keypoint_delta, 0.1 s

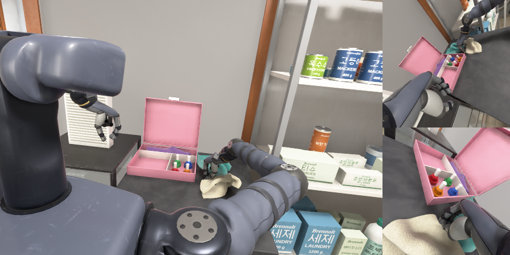R 132 530 843, -1 100 1, -65 -1 76, 0, tips 17 49 119, 26 51 124, 7 48 122, -10 43 56, -22 42 51. L -265 303 693, 0 100 0, -67 0 -74, 16, tips 15 -31 124, 24 -62 125, 7 -62 125, -10 -40 66, -21 -39 60. Base. Camera 545, 3 33 94, 100 -9 0

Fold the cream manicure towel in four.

R500501500503499496497499503t501516492i495488494m499493497r500500500l500500500 L500500500503500504497500497t500501500m500500501r500500500l500500500 B500500500
